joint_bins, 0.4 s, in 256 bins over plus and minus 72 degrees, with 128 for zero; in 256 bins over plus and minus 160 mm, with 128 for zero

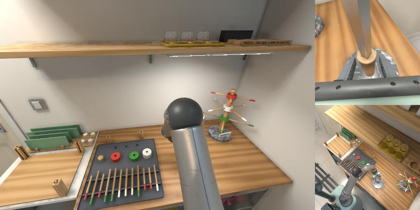R joints -6 37 -7 108 -50 63 -40, 489 -166 103, -21 -73 -65, -96 28 0, 51. Torso joints 548. Base. Head -9 30. Camera 22 136 724, 85 -13 -51, -15 -99 0

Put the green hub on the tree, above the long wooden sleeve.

125 126 130 126 131 133 127 117 128 128 128 128 128 128
